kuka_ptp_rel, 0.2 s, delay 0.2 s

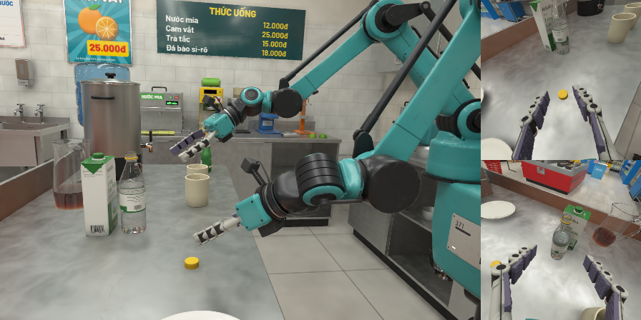R joints 12 46 132 36 43 136, 819 -239 1084, 79 25 -56, 29 -96 -1, 94. L joints -3 54 150 42 50 126, 738 14 974, 61 -54 -58, -66 -75 1, 50. Torso joints 256. Camera 768 596 1246, -14 -97 -21, -99 13 4

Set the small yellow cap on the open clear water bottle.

R: PTP_REL {A1 -0.30, A2 0.32, A3 0.17, A4 -0.36, A5 -0.78, A6 0.60}
L: PTP_REL {A1 -0.22, A2 0.67, A3 0.01, A4 -0.15, A5 -0.14, A6 0.23}
